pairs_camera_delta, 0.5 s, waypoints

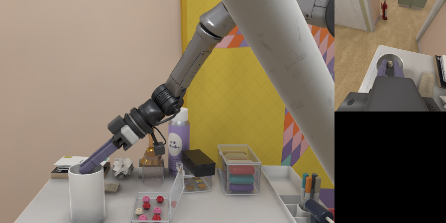R -183 125 794, -77 64 2, -15 -22 96, 18. Camera 425, 0 -98 -22

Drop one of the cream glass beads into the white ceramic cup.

position x=-2 y=+10 z=+2 rotation rx=+0.0 ry=-0.3 rz=-0.5 grip=+15
